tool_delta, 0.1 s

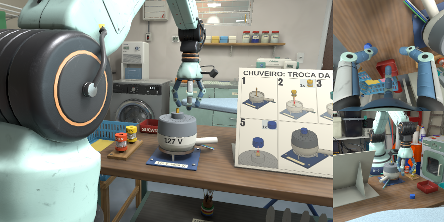R 83 150 812, 1 100 1, -88 1 -47, 57, tips 0 -37 146, 31 18 147, -32 18 147. Base. Camera 1079, 0 21 98, 100 -2 0

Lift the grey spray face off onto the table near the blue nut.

R532532479499501507501t500499500i500500500m500500500 B500500500
